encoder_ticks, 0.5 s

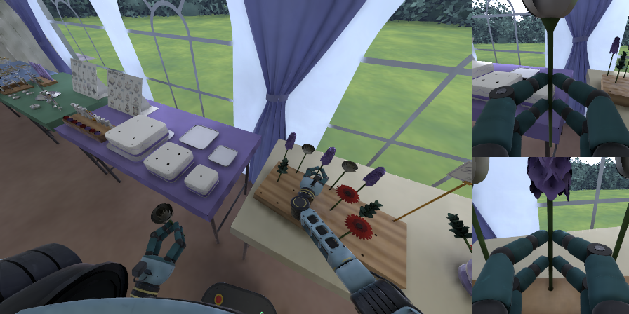R joints 23 13 -42 64 106 54 19, 652 -233 115, 92 -39 -3, -39 -92 -2, 2, tips 19 -9 131, 19 9 132, -19 9 131, -19 -9 131. L joints -49 64 -45 131 73 81 33, 253 244 187, 100 3 5, 3 -100 0, 2, tips 19 9 131, 19 -9 132, -19 -9 131, -19 10 131. Torso joints 740. Base. Camera 130 21 681, 67 17 -72, 24 -97 0
2306,2198,1574,2777,3259,2663,2261,2,19,-9,131,19,9,132,-19,9,131,-19,-9,131,1491,2777,1530,3536,2878,2975,2424,2,19,9,131,19,-9,132,-19,-9,131,-19,10,131,740,0,0,2048

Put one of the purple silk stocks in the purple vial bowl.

2288,2232,1604,2916,3342,2671,2128,0,19,-6,130,19,3,129,-19,5,129,-19,-3,129,1561,2651,1501,3576,2902,2838,2276,0,19,5,129,19,-3,129,-19,-4,129,-19,6,129,740,0,0,2048
